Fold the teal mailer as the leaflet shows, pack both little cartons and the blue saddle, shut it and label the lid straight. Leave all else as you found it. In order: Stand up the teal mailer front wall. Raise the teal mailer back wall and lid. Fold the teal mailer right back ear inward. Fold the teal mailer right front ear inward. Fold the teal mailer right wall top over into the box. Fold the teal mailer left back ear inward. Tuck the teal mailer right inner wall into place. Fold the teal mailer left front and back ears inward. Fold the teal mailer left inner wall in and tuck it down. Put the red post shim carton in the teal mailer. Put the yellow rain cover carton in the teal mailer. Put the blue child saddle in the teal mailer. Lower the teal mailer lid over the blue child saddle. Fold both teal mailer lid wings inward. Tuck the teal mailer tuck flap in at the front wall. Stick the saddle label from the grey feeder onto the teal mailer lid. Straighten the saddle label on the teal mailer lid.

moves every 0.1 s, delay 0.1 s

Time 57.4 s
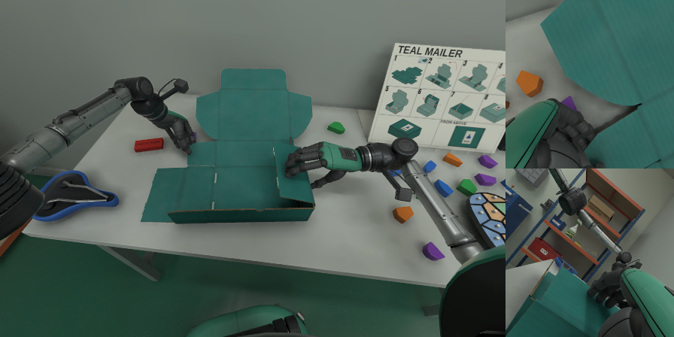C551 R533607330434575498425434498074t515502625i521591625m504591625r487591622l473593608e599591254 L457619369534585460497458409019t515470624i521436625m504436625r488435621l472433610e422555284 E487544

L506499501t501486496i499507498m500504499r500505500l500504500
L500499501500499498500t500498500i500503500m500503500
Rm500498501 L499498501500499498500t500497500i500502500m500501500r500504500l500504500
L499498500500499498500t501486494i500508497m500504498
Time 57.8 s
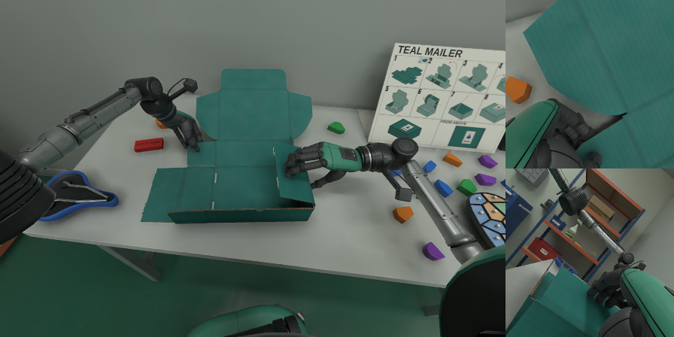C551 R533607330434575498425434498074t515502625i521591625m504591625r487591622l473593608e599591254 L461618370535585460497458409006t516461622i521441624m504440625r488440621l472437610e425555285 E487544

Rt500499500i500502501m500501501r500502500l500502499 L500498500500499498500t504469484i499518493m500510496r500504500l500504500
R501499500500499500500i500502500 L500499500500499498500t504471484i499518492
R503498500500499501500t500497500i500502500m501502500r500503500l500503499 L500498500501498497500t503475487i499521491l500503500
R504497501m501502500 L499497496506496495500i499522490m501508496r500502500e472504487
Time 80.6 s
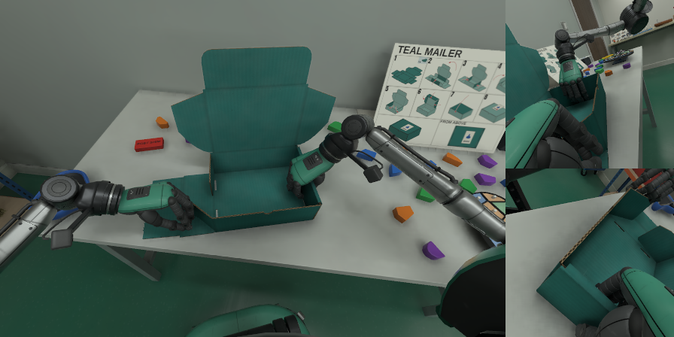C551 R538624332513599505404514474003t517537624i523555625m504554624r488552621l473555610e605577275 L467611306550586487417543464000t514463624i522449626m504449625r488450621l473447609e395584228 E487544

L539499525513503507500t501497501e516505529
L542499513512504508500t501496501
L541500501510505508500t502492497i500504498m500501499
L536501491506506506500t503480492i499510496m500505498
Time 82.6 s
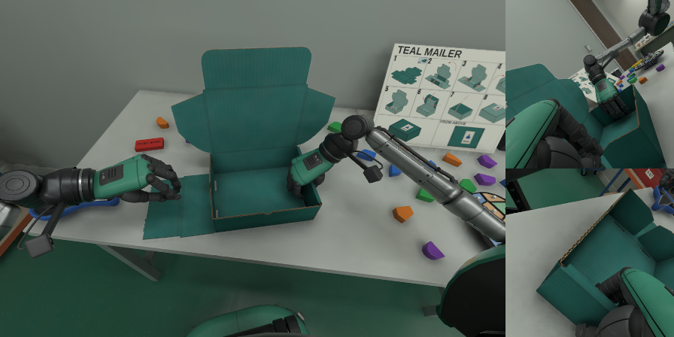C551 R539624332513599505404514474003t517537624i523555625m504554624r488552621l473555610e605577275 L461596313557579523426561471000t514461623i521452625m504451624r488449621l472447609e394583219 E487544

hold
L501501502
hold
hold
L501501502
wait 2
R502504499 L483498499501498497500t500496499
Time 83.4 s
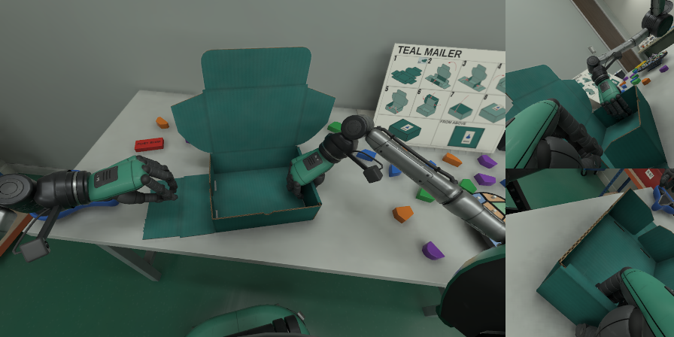C551 R538624332513599505404514474003t517537624i523555625m504554624r488552621l473555610e605577275 L460596313557579523427562471000t514461623i521452625m504451624r488449621l472447609e394583218 E487544

R502496499499500501500t503532485i497486494m500494498r500498499 L464496497502497495500
R505495500498500510500t501524490i498490496m500495498r500498499 L454495494502497494500
R507496501497500519500t500518493i499492497m500496498r500499499 L454494492503497494500
R510499501496500524500t500513496i500494498m500497499r500499500 L455494492503496494500t501497499e499495484
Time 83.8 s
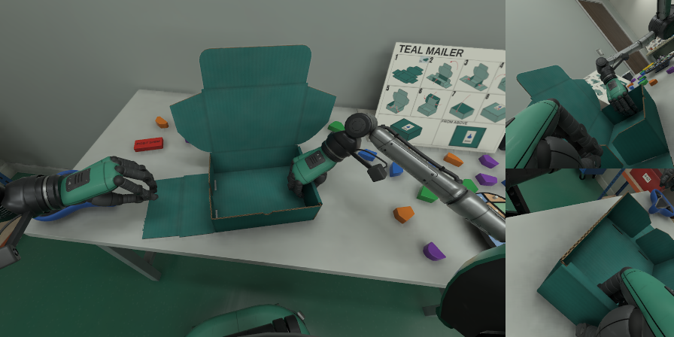C551 R539623331508600503404508474004t516537624i521557625m504555625r487553621l473555610e607577272 L448594311561575527431566470000t513461623i521452625m504451624r488449621l472447609e393582212 E487544

R510500501496500525500t500510497i499495498m501497499 L457497493502496494500e499496488
R509501502495500526500t499508497 L461507495502497495500
R508502501495499526500t499508498r501497499l500499499 L469518496502498496500
R508502501496499525500t499509497i500493497m500496497r501497499 L484529498
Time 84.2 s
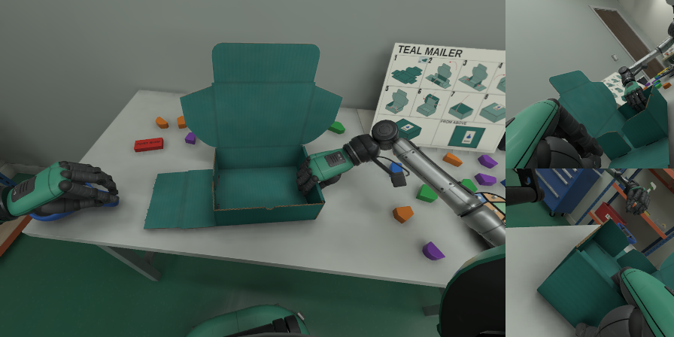C551 R541623331472596496407472475005t517537624i521558625m504556626r487554622l473555610e607580266 L430594309565568533439573469000t514461623i521452625m504451624r488449621l472447609e393581206 E487544

R508503501496500523500t500514495i500491497m500495497 L496533500
R505502501497500515500r500497499 L502523501
Rt500517494i499490497
Ri499490496m500494497 L500501500
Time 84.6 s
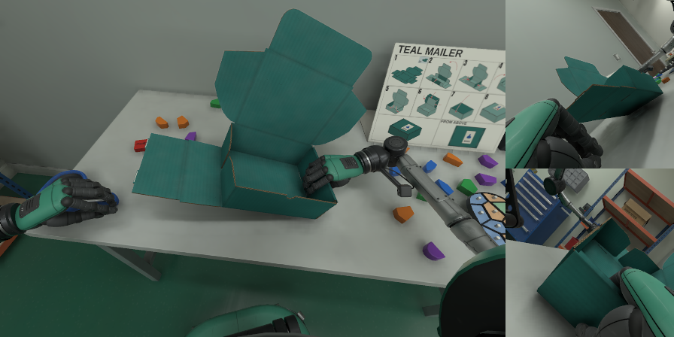C551 R543623332444582491421444477004t517537624i522558625m504556625r488553622l473554609e602585265 L427605309566567534441574470000t514461623i521452625m504451624r488449621l472447609e396585207 E487544

R500500499500500500500r501497498
Rt500515494m500495497
hold
Rt499515495i499491497r500498499
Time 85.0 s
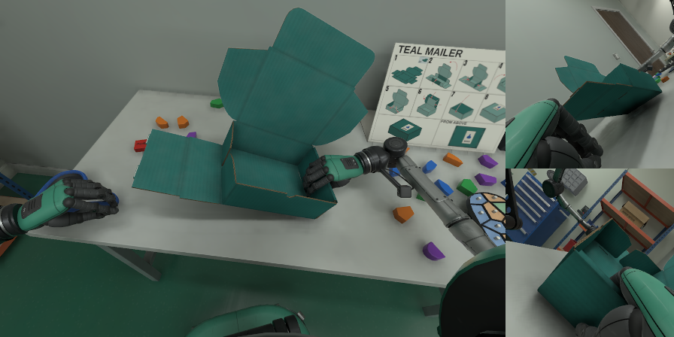C551 R543623331443582491421443477004t517538624i521558625m504555625r488553621l473554609e602585265 L427605309566567534440574470000t514461623i521452625m504451624r488449621l472447609e397585207 E487544

Rt500516494i499490496 L500500499
Rt500518494i499489496m501494498 L499500498
R501500500
hold
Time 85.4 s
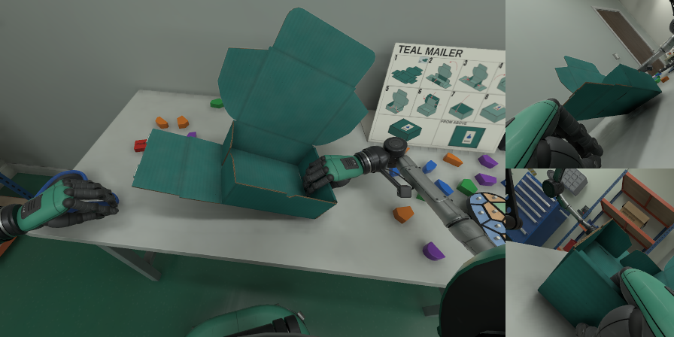C551 R543623331443582491421443477004t517538624i521558625m504556625r488553621l473554609e602585265 L426605308566567534440574470000t514461623i521452625m504451624r488449621l472447609e397585207 E487544

Rt499515494i500490496
Rt499513495i500492497m500495497
Rt498510496i500493497r500498499l500501500 L505502508
L515507522500501499500
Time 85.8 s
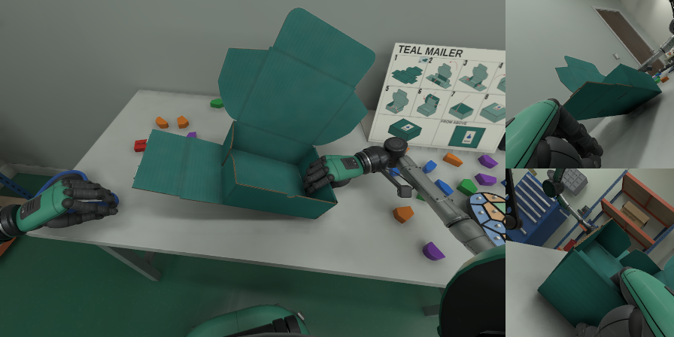C551 R543623331444582491421443477004t516538624i521558625m504556625r488554621l473554609e602585265 L426605308566567534440574470000t514461623i521452625m504451624r488449621l472447609e396585207 E487544

Rt499512496i500492498 L525509528500504500500e505509531
Rt500517494i500490497m500494497 L531507525500506500500e506507531
Rt500519493i499488496 L534505519500508500500
Ri499489496 L536504515500509500500
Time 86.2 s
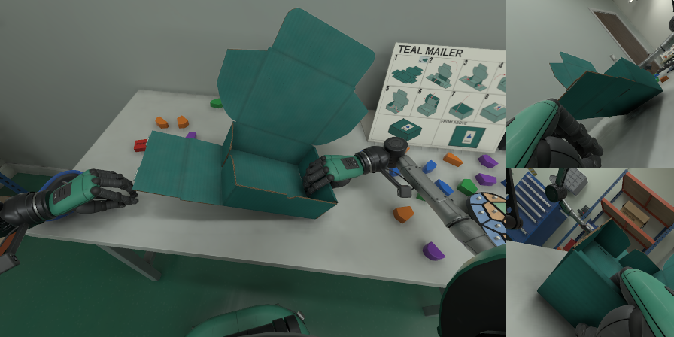C551 R543623331444582491421443477004t516537624i521558625m504555625r487553621l473555609e602585265 L435608318568567531439575473000t514461623i521452625m504451624r488449621l472447609e399588218 E487544

R497500499501500493500t499516494i499490496 L527503511500508501500i501497500m500499500r500499500
R493499499503500481500t499515494 L511502505500505501500t500500499i501494501m500496501r500497500l500497500
R489498498504500472500t499514495i500491496m501495497 L498502500500503502500t500504500i501489501m500492501r500493500l500494500
R487498497505500470500 L493502498500503502500t500505500i501488501m500492500r500493500l500494500
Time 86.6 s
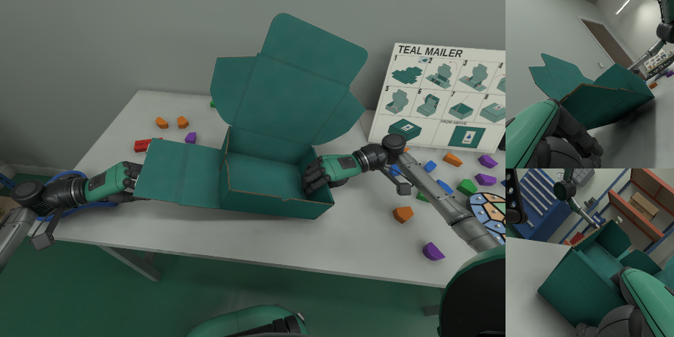C551 R542623331454589493415454476004t516538624i521558625m504555625r487553621l473555609e604583265 L446610322570567523436574479000t514461623i522451625m504450625r488448621l472446609e402590227 E487544

R488499498505501469500t499515495 L493502498499503502500t501505501i500491500m500493500r500495500l500495500
R490500498505501469500t499518493i499491497 L494502499499503502500t501504501m500493500r500496500l500495500
R491501499506501470500t499521492i499491497 L494501499499503502500t501504501i499496500m500493501r500495500l500495500
R493502498507500470500 L494501499500503502500m500494500
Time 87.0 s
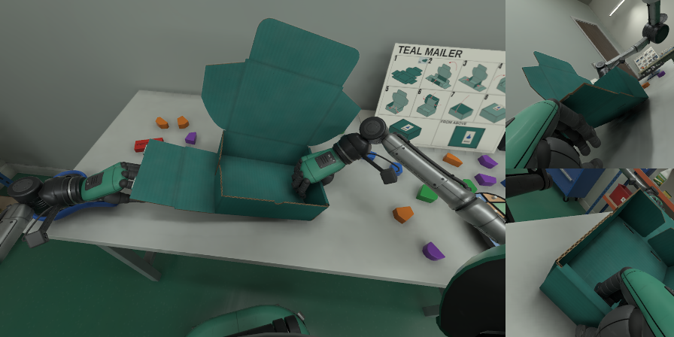C551 R539624331498600500403498474004t516536624i521557624m505554623r487552620l473555609e607577271 L443611322569569519433572482012t514467624i522439626m504440625r488441621l472439609e401589229 E487544

R496502499506500476500i499490497 L498497499500502501500t500504500i500495500m500492500r500495500l500495500
R499501500504500487500m500495498 L507490500i500497500
R500501500 L513485501t501504500i500496499m500493500r500496500l500495500
Rt500519493i500487495m500492497 L515483501t501503500m500495500r500497500
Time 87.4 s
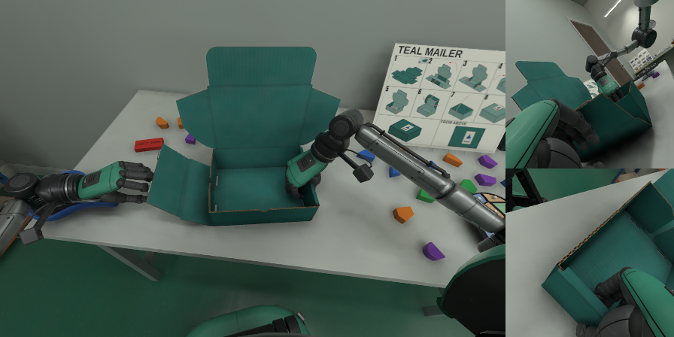C551 R539624331528596507408529475005t516538624i521559625m504557624r487553621l473555609e604576277 L443609321569570517432571483023t514471624i522435626m504432625r487435621l473433609e400588230 E487544

L515483501t500505500i500495500m500493500r500495500l500495500
Ri499489496 L515484501t500504500
L517485502t500506500i500495500m500493500r500494500l500494500e498499502
R501502499i499487495 L520487502l500496500e499499503
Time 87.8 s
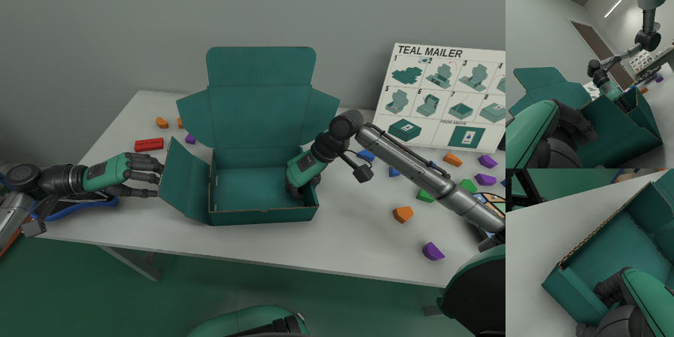C551 R538624331527596508407528475005t516538624i522559625m504556624r487553621l473555609e604576277 L449603322569571517431571483033t515476624i521430625m504426625r487430621l473427609e400588230 E487544

L522489502t500506500i500495500m500494500r500495500l500495500
L523489502m501495500
Rt499520492 L524491502500502500500t500505500i500494500m501493500r500495500l500495500
L525494503500504500500t500504500
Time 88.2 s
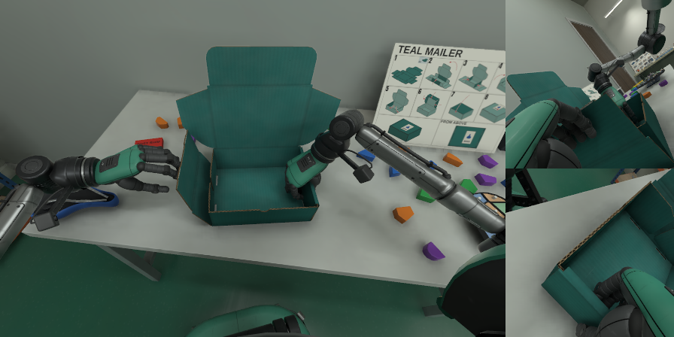C551 R538624331527596508407528475005t516538624i522559625m504556624r487553621l473555609e604576277 L458598322569571517431571483045t515482624i522425625m504421625r487424621l473422609e401588231 E487544

Rr501498499 L525497504500505500500t500505500i499495500m500494500r500495500l500495500
L525499504500506500500t500504500r500496500
L524502504500506500500t500505500i500494500m499494501r500495500l500495500
L522505504500505500500t500504500i500494500r500496500
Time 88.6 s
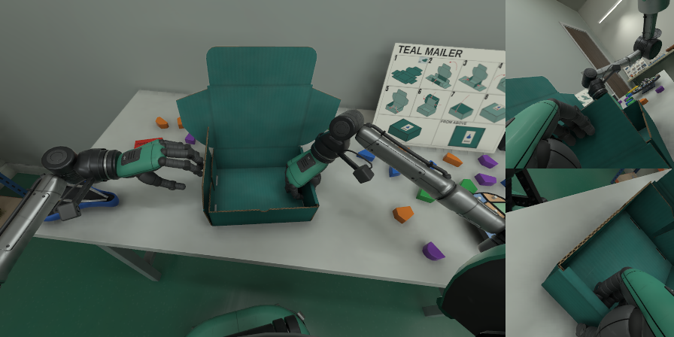C551 R538624331527596508407528475005t516538624i522559625m504556624r488553621l473555609e604576277 L469596324570571512430571488056t515488624i521419625m505414625r487418621l473416609e404590237 E487544

L521509503500504501500t500505500i500492500m499495501r500495500l500496500
L520512503500503503500t500504500i500492500m500495500r500496500l500499500
L520516505500502508500t500505500i500491500m500494500r500496500l500497499
L520519506499501516500m500494500r500497500l500497499
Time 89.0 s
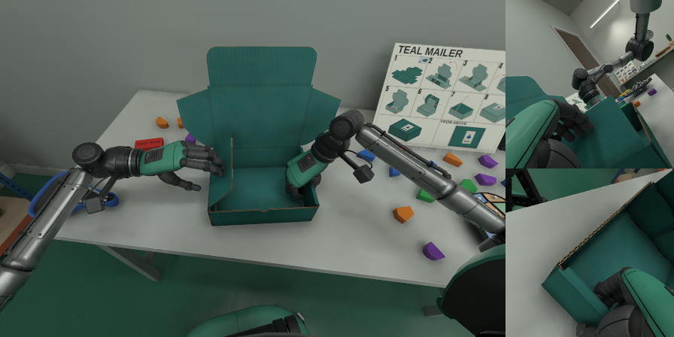C551 R539624331527596508407528475005t516538624i522559625m504556624r488553621l473555609e604576277 L477599325569572507428569492067t515493624i521411625m504410625r487412621l473411609e409591243 E487544

L516517505498500516500i500501500
L508508503499500509500
Lm500501500
Lt500499500m500499500
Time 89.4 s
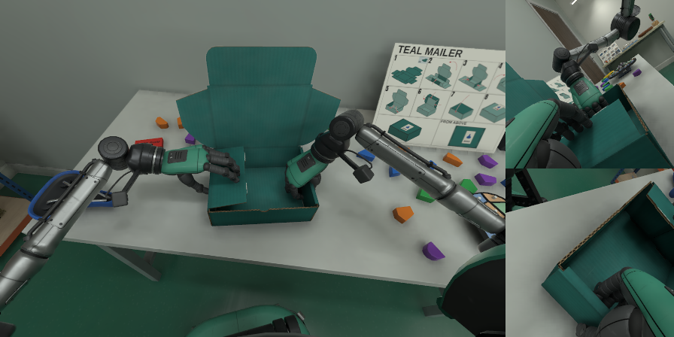C551 R538624331527596508407528475005t516538624i522559625m504556624r488553621l473555609e604576277 L483606327556583505417556492075t515496624i521408625m504405625r487410621l473408608e410589248 E487544

Lt501493500i500504500m500502500
R501502500500500500500 L501503501500500506500t501483500i500508501m500504500r500502500l500501500
R502501500498500505500t500521492i499486495r500499500 L502507502499502516500t501480499i500511501m500506500r500503500l500502501
R503502501497500509500 L503509503498502521500t501489500i500506500m500503500e494483520
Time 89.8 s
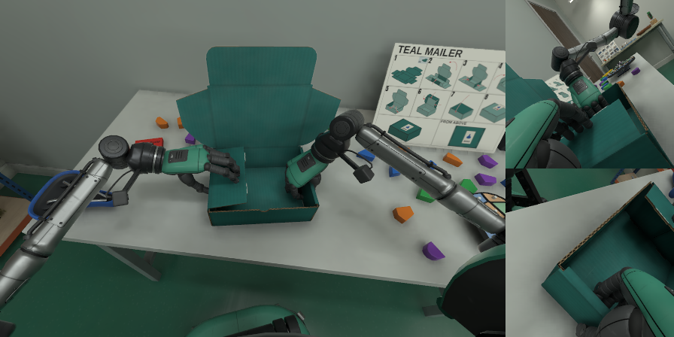C551 R538624331526596507407527475005t516538624i522559625m504556624r488553621l473555609e605576277 L483606327553585505416553492070t515492624i521410625m504406625r487410621l473409608e409589248 E487544

R503502501497500512500i499488496m500494498 L504509502498501521500t500497500i500503500m500501500r500503500l500503501
R503502501497500513500t499521492i499491497m500496499 L503507501499500516500
R503502501497499514500t499519493 Lt499496500i499504500m500504500r500505500l500506500
R502503501497499511500t499516494i499492497
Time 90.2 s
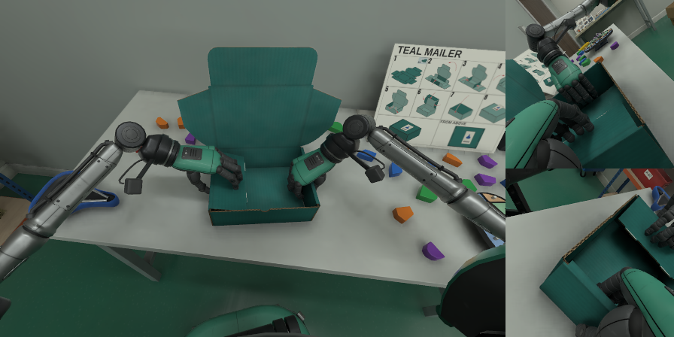C551 R539624331513599504404513475004t516537624i522557625m504554624r488552621l473555609e607576274 L483610328530595502405530493059t516486625i521414626m504410625r487413621l473411609e408583256 E487544

R501503501498500506500t499513495i499493497m501496498 Li500504500r500504500
Rt498512496 Lt500495499i500504500m500502500r500503500l500501500
Rt498511496 L500501501l500501500
Rt499515495i499491497 Lt500497500l500502500
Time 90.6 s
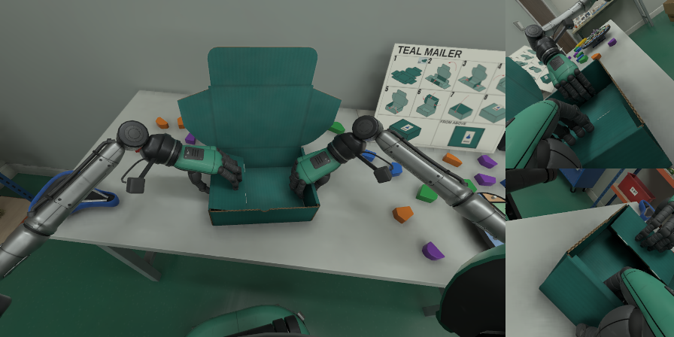C551 R539624331501600500403501474004t516537624i521558625m504555624r488552621l473555609e607576272 L483610328527596502404527493055t515485625i521416626m504414625r487419621l473417609e408583256 E487544

Rt499517494i499490497m500495498 L500502501500500502500t500499500i500502500l500501500
Rt499518493i499489496 L500504501500500506500t500500501i500499500m500499500r500499500l500499500
L500506500499500509500t500496500i500502500m500501500r500501500l500499500
Rt499517494i500490497 L500507500499500510500t500493499i500504500m500502500
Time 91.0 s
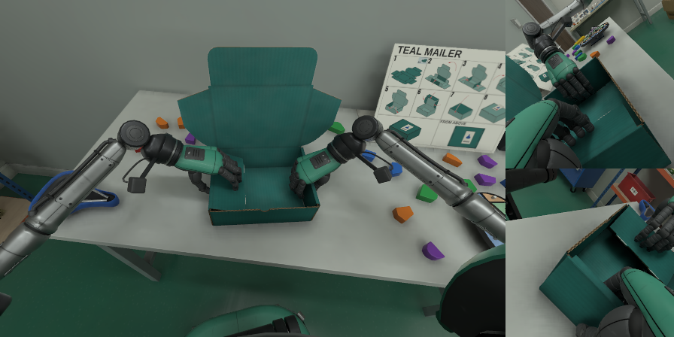C551 R539624331501600501403501474004t516537624i521558625m504555624r488552621l473555609e607576272 L483611328523597502403523493056t515485625i521415626m504414625r487419621l473418609e408582257 E487544

L500508501499500509500r500501500l500501500
Rt499516495i500491497 L499508501499500508500t500494499i500504500m500503500r500501500l500502500
Rt499514495i499492497m500496498 L498507500499500507500i500504500m500503500
Rt499513495i499493497 L498507500500500506500t500496500i500504500m500503500l499502500
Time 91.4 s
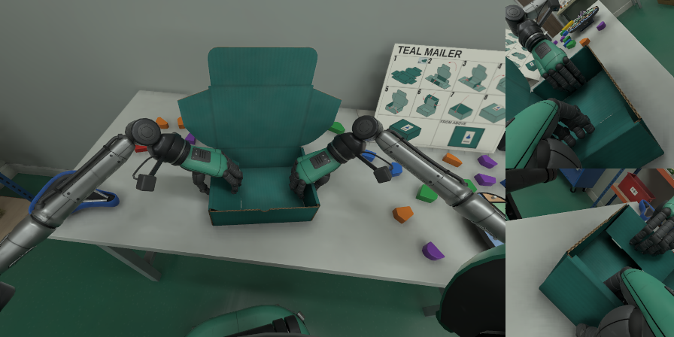C551 R539624331501600500403501474004t516537624i522558626m504555624r488552621l473555609e607576272 L482614328511599501401511492048t515480624i521418626m504416625r487420621l473418609e408581260 E487544

Rt499511496i499494497m500497498 L498507500500501506500t500497500i500504500l499502500
Rm500497499l500501500 L497507500500502506500t500497500i500504500m500503500r500501500l500503500
Rt499514495i499491497m500496498 L497507500500503506500t500496500
R500502500t500519493i499489496m501495498 L497508500500505507500i500504500m500503500l500503500
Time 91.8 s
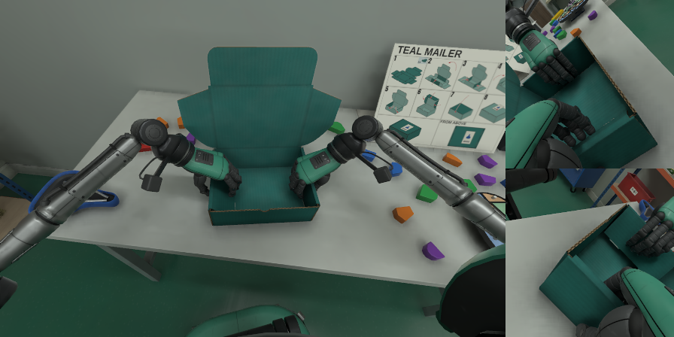C551 R539624331501600500403501474004t516537624i521558625m504555624r488552621l473555609e607576272 L481616328503600501400503493041t515476624i521421626m504419625r487421621l472421609e409580261 E487544

Rt500520492i499488496m501494498 L497508501499507507500t500496500i500504500r500501500
L496507501499508508500t500497499i500505499m500503499l500503500
Rt500519493 L497505500500506505500t500497499i500505499l500503500
Lm500502500
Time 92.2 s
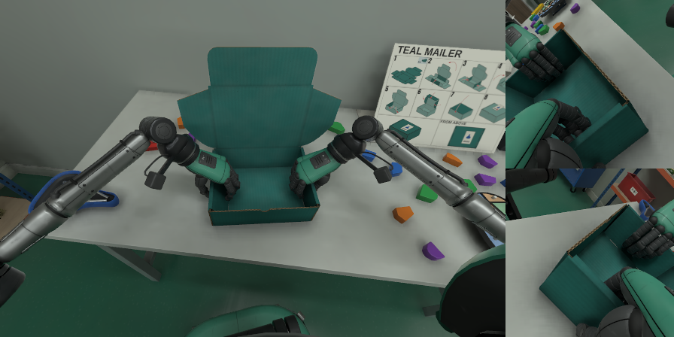C551 R539624331501600500403501474004t516538624i521558625m504555625r488553621l473556609e607576272 L479619328493600500400493502034t516472624i521423625m504422625r487422621l472424609e411578264 E487544

Rt499517494i500490496m500495497 Lt500499500r500501500
R500500500500500500500 L500500500
Lt500499500i500504500m500501500
Lt500499500m500501500l500501500
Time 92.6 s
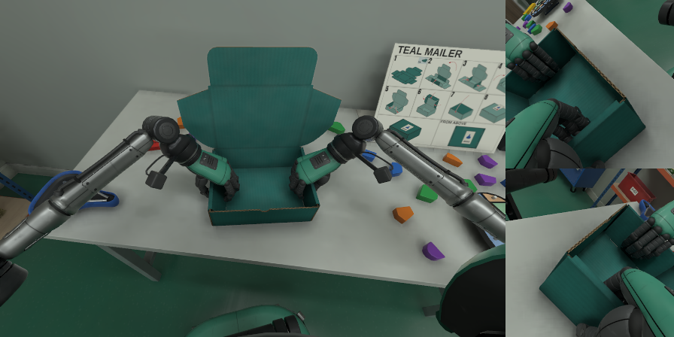C551 R539624331501600501403501474004t516538624i521558625m504555624r488553621l473556609e607576272 L479619328491600501400491505031t516470623i521425625m504424625r488422621l473426609e411578265 E487544

Lt500499500m500501500r500501500
L499500500t500497500i500504500m500502500l500501500
Rt499515495 Lt500496499i500505500l500501500
R499502501t499514495i499490497m500495498 L498502501500501501500t500495499i500506499m500502500r500501500
R499504502499500501500 L497503501500502502500t500494499i500508499m500503500l500502500
Rt499513495i499491497 Lt500493498r500501500
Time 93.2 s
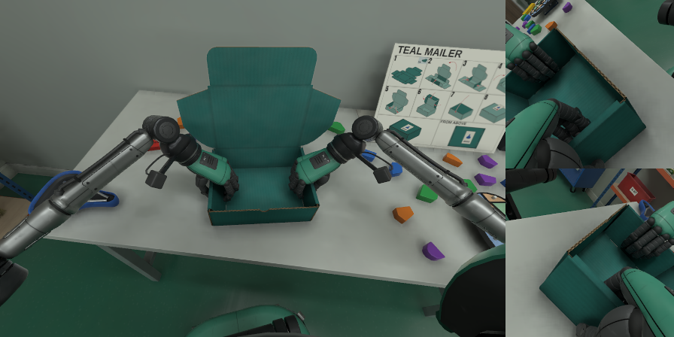C551 R539624331500600500403500474004t516538624i521558625m504555624r488553621l473556609e607576272 L479619328491600501401491505027t516468623i521426625m504427625r488424621l473428609e411578265 E487544

Rt499512496 L498503501t500492498i500509499r500502500
Rm501496498 Lt500492497i499510498m500503499
Ri500492497 Lt500491497i499511498r500502500
Lt500490497m500504499r500502500
Ri500491497 Lt500489496i500511498r500502500
Rt499514495m500495498 Lt501488496i500512498r500502500
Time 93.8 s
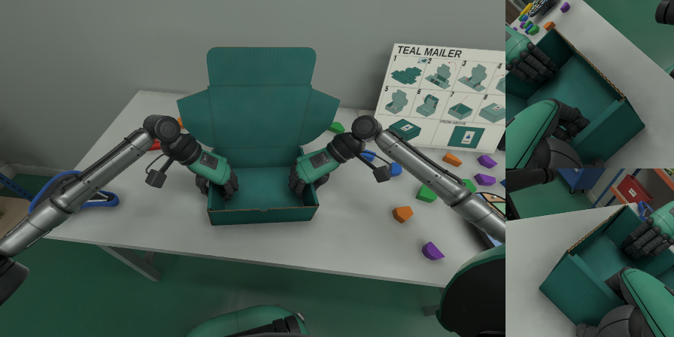C551 R539624331500600500403500474004t516537624i522558625m504555624r488553621l473556609e607577273 L479619328490600501401490506026t516467623i521426625m504427625r488427621l473429609e411577266 E487544

L498502501500500499500t501487496i500513498m500504499r500502500
L497502501499500493500t501486496m500505499r500502500
L495501501499500487500t501484495i500514498m500505499r500503500l500501500
L495500501499500484500t501483494i500515497m500506499
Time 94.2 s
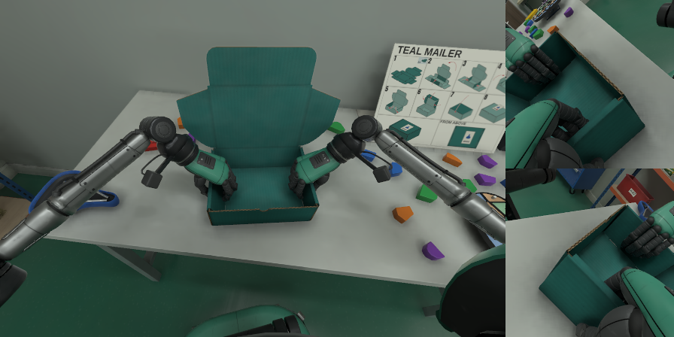C551 R539624331500600500403500474004t516538624i522558625m504555624r488553621l473556609e607577272 L478619328497600500400497506023t516465623i521426625m504428625r488430621l473429609e411578265 E487544

L495500501499500483500t501483494i500517496m500507498r500503499l500502500
L496499500499500483500t501483493i499519495m500508497r500504499
L496499500499500485500
L498499501499500490500t501482493i499519495m501508498l500501500
